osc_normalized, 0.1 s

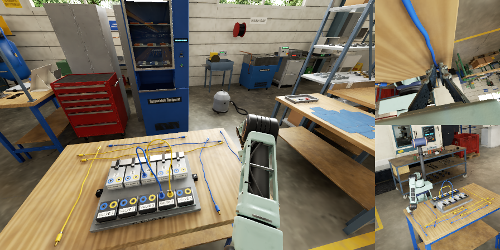R 360 -314 22, -76 0 -65, -1 -100 1, 11. Base. Head -12 33. Camera 7 118 670, 82 -17 -55, -20 -98 0

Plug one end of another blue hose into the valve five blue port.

[0.000, 0.000, 0.000, -0.005, -0.001, 0.000, 1.00, 0.000, 0.000, 0.000, 0.000, 0.000]
